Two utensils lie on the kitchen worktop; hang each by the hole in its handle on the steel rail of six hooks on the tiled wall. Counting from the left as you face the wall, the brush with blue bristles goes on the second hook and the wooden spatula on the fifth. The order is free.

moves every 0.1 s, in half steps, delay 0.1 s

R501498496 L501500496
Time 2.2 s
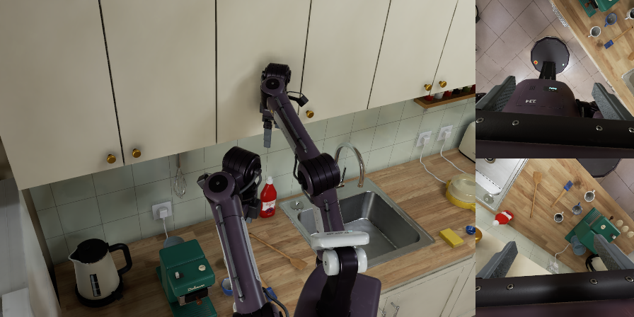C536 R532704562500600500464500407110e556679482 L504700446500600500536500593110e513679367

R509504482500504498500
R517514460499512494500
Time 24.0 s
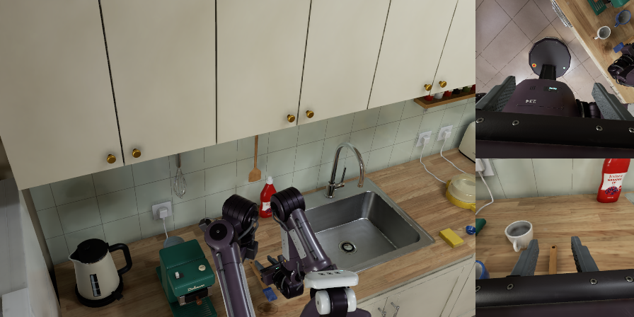C536 R531851555457536583589499546046e541744522 L504734446500600500536500593110e513713367

R505556459482496491500e448556503
R506546466484496493500e462550505
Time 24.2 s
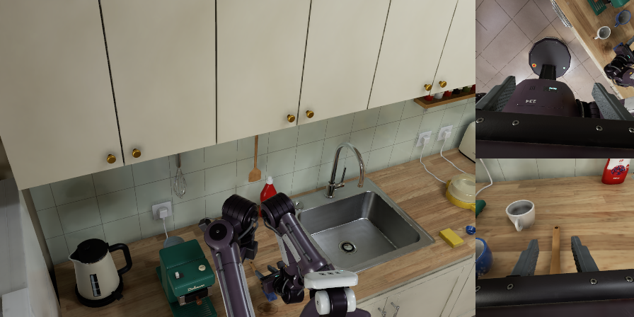C536 R532857550458543580588499547046e535750522 L504734446500600500536500593110e513713367

R505534473487496496500e476538504
R505522481491498497500e487526504
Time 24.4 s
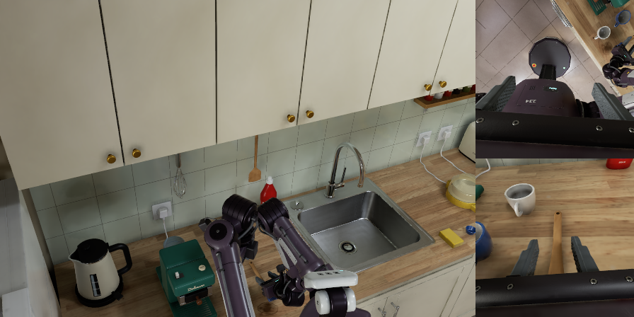C536 R532862547458548577588500548046e532755522 L504734447500600500536500593110e513713367

R504508489496498499500e499512504
Re505502503
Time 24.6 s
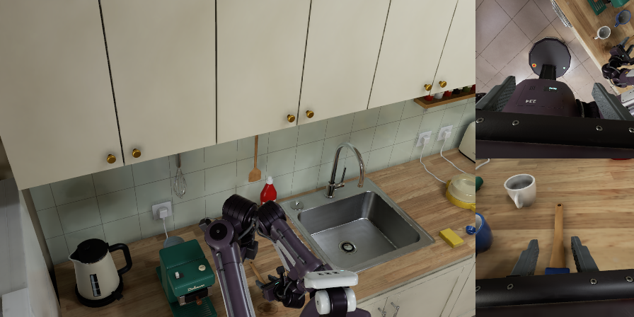C536 R533863546458550576587500549046e531757522 L504734446500600500536500593110e513713367

R504498497
R504500497500500500500
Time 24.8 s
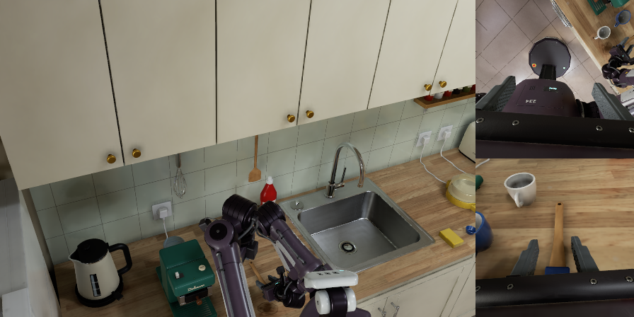C536 R533863546457550576587500549046e530757522 L504734446500600500536500593110e513713367

hold
hold
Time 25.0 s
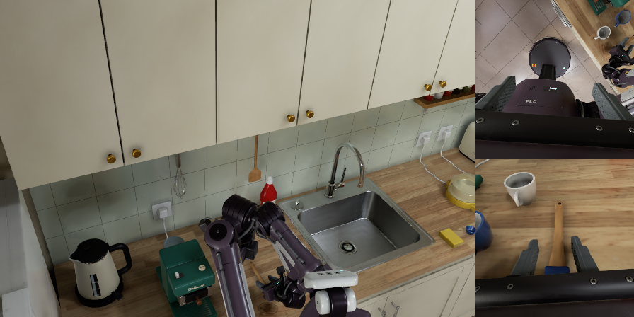C536 R533863546458550576587500549046e531757522 L504734446500600500536500593110e513713367

hold
hold
R504502499
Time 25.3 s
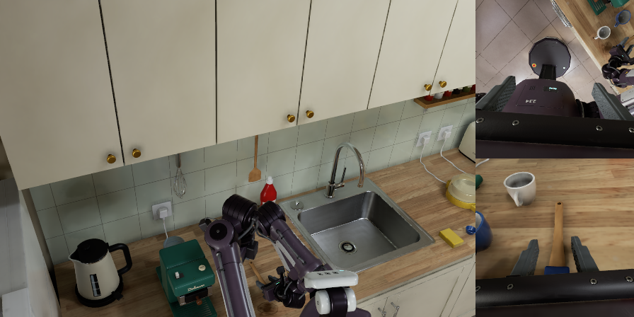C536 R533863546458550576587500549046e531757522 L504734446500600500536500593110e513713367

R504508499e492520503
R504512499e486530502
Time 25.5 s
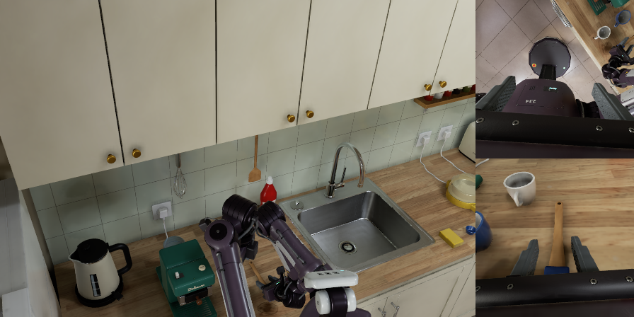C536 R533864547458550576587500549046e529759522 L504734446500600500536500593110e513713367

R504512501e489532504
R502512500e487538504
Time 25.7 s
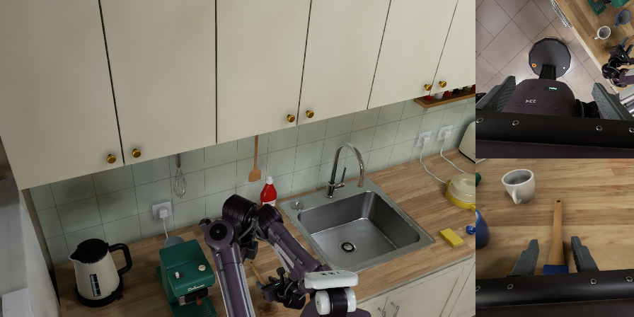C536 R533865547458550576587500549046e528762522 L504734446500600500536500593110e513713367

R502510500e482542501
R502506498500498500500e487534498
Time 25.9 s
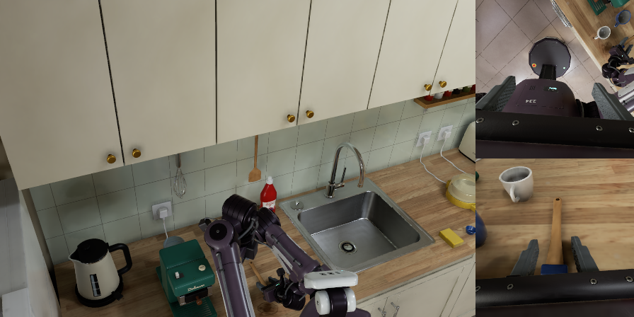C536 R533867547458550576587500549046e525767522 L504734446500600500536500593110e513713367

R504504497e494520499
Re498508500
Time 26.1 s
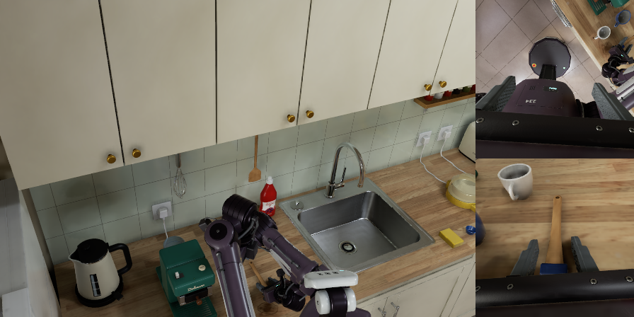C536 R533868547457550575587500549046e524770521 L504734446500600500536500593110e513713367

hold
hold
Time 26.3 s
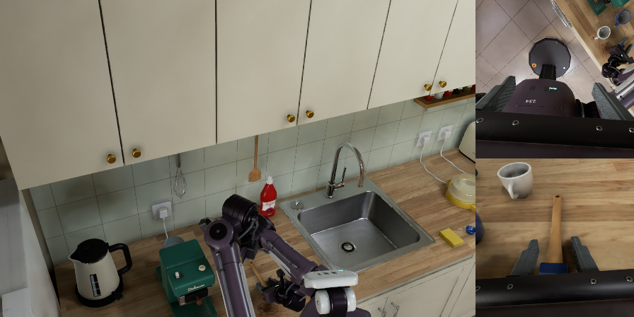C536 R533868547457550575587500550046e523770521 L504734446500600500536500593110e513713367

R503498495500500500460
R501498496500500500460
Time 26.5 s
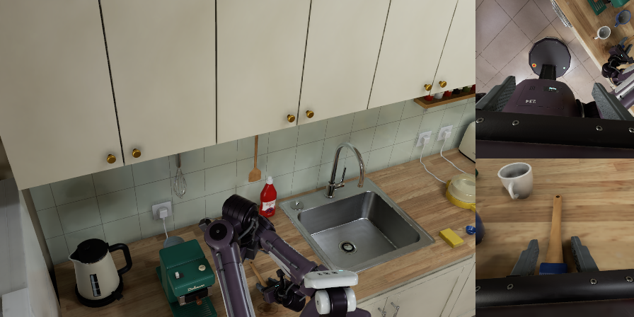C536 R533868547457550575587500550046e523770521 L504734446500600500536500593110e513713367

R502498498500500500460
R504498497
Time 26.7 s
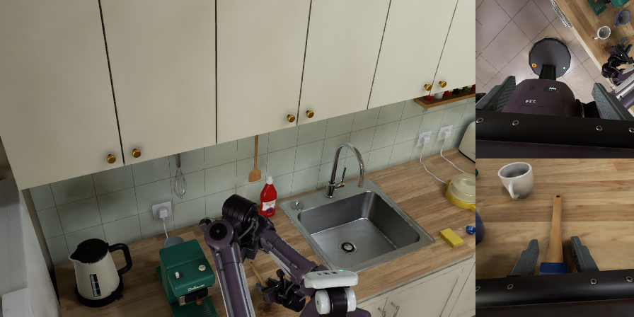C536 R533868547457550575587500549046e524770521 L504734446500600500536500593110e513713367

hold
R503498495500500500461
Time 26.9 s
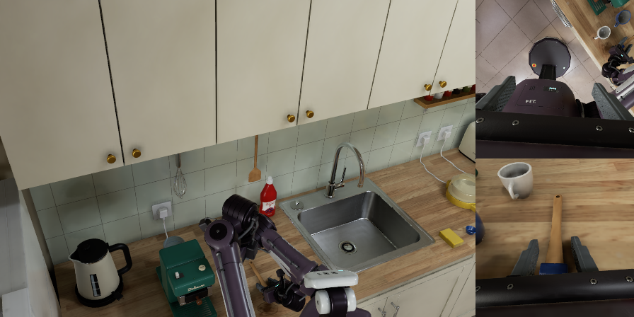C536 R533868547457550575587500550032e524770521 L504734446500600500536500593110e513713367

hold
hold
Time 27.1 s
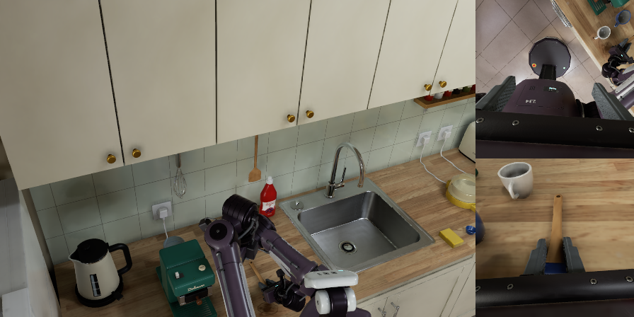C536 R533868547457550575587500550023e524770521 L504734446500600500536500593110e513713367

hold
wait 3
R496472503498492498500
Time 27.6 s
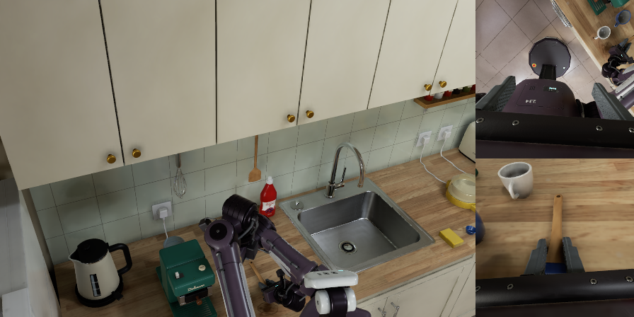C536 R533868547457550575587500550022e524770521 L504734446500600500536500593110e513713367

R491446508493484497500e508422478
R484422515493480497500e525388469
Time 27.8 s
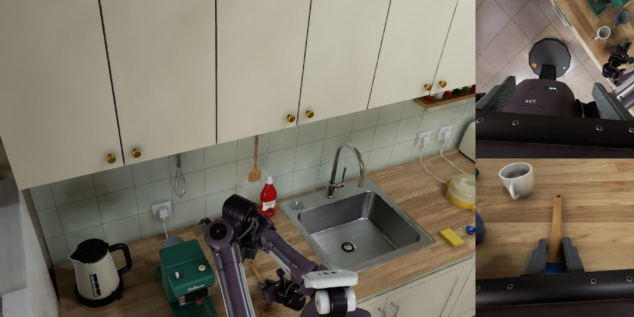C536 R532864548455552572585500553022e524762518 L504734447500600500536500593110e513713367

R483406519496480499500e537374457
R481398522498480500500e532380438
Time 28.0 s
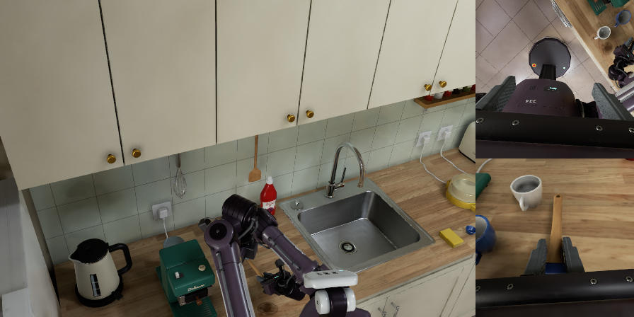C536 R529855550450554567580501560022e527748513 L504734446500600500536500593110e513713367

R480398524500482502500e510410417
R476400527503484504500e501434413
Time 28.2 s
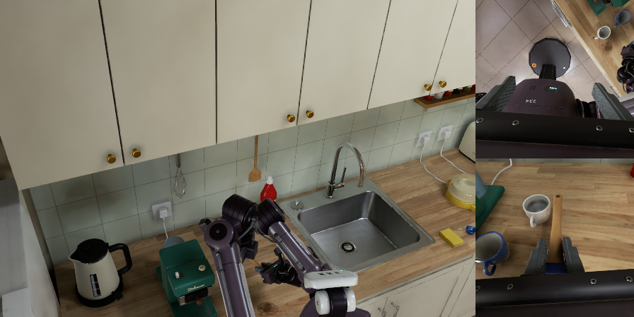C536 R527844553445555563576501565022e529738505 L504734446500600500536500593110e513713367

R472398527505486505500e504446418
R473398529507488507500e509454427
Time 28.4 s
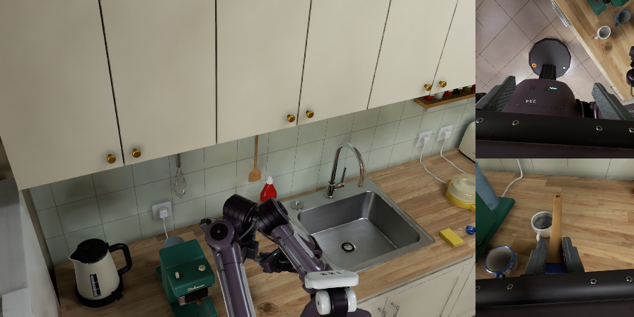C536 R524833556440553560572502570022e530731496 L504734446500600500536500593110e513713367

R473398529510490508500e511464437
R471398530510490508500e512472443
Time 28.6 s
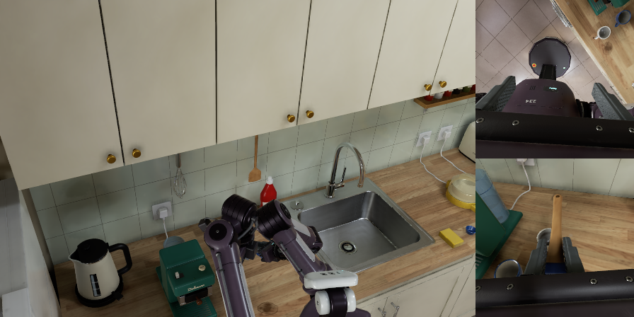C536 R521822560437550559569501573022e532727488 L504734446500600500536500593110e513713367

R471396532510490508500e511476449
R471398532510492510500e513482459
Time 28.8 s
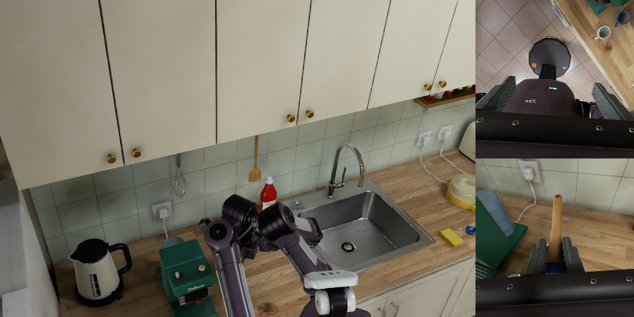C536 R518811563433546558566501575022e533724483 L504734446500600500536500593110e513713367

R469398530512494512500e512486465
R467398530512494512500e511488472
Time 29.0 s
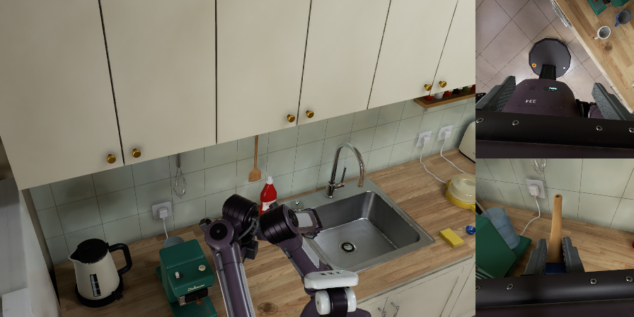C536 R514800567429541558564501577022e535722479 L504734446500600500536500593110e513713367

R467398532512496512500e510490478
R467400532512496512500e509492482
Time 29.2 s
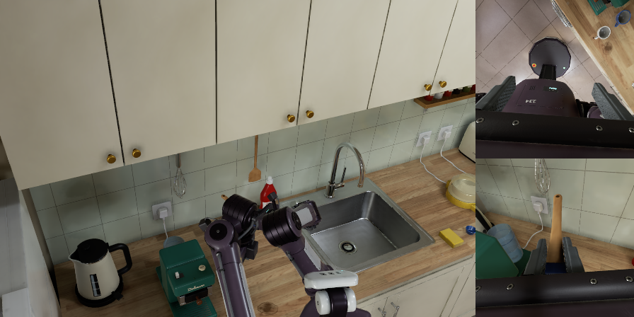C536 R511789571427535558562500579022e536721476 L504734446500600500536500593110e513713367

R467400532515496514500e508494486
R465400535515498514500e500500490
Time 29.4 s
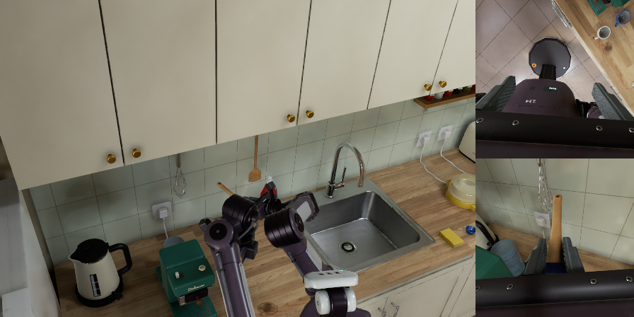C536 R507778575424529558561499580022e537720474 L504734446500600500536500593110e513713367

R464400535514500512500e488506492
R459402534514500512500
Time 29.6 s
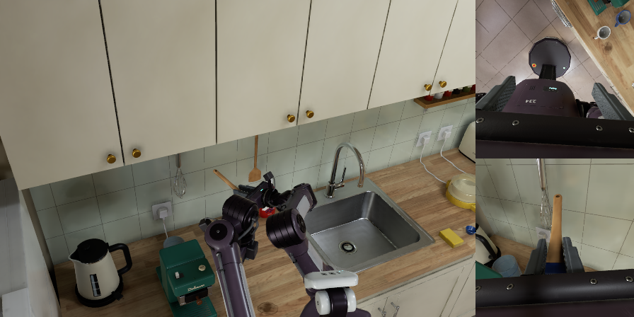C536 R503767579422523559560498580022e537721473 L504734446500600500536500593110e513713367

R457406534514502510500
R459418532512504508500
